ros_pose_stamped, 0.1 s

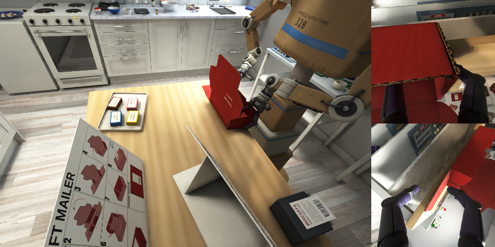R 235 -222 848, 70 55 -46, 13 54 83, 60, tips 0 -38 146, 0 38 146. L 364 112 862, 48 9 -87, 0 99 11, 59, tips 0 38 146, 0 -37 146. Base. Camera 859 628 1465, -25 -67 -70, -96 28 6
right_pose: {position: {x: 0.2347, y: -0.2224, z: 0.8478}, orientation: {x: 0.236, y: 0.822, z: 0.420, w: 0.303}}
right_gripper: {position: 0.0595}
right_thumb: {thumb_x: 0.0000, thumb_y: -0.0384, thumb_z: 0.1461}
right_index: {index_x: 0.0000, index_y: 0.0377, index_z: 0.1463}
left_pose: {position: {x: 0.3643, y: 0.1122, z: 0.8623}, orientation: {x: 0.015, y: 0.968, z: 0.052, w: 0.247}}
left_gripper: {position: 0.0589}
left_thumb: {thumb_x: 0.0000, thumb_y: 0.0383, thumb_z: 0.1458}
left_index: {index_x: 0.0000, index_y: -0.0371, index_z: 0.1459}
base: {forward: 0.0000, left: 0.0000, turn_left: 0.000}

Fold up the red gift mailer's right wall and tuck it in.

right_pose: {position: {x: 0.2347, y: -0.2215, z: 0.8258}, orientation: {x: 0.230, y: 0.812, z: 0.439, w: 0.308}}
right_thumb: {thumb_x: 0.0000, thumb_y: -0.0377, thumb_z: 0.1462}
right_index: {index_x: 0.0000, index_y: 0.0379, index_z: 0.1463}
left_pose: {position: {x: 0.3628, y: 0.1119, z: 0.8524}, orientation: {x: 0.021, y: 0.968, z: 0.065, w: 0.241}}
left_gripper: {position: 0.0861}
left_thumb: {thumb_x: 0.0000, thumb_y: 0.0382, thumb_z: 0.1458}
left_index: {index_x: 0.0000, index_y: -0.0637, index_z: 0.1466}
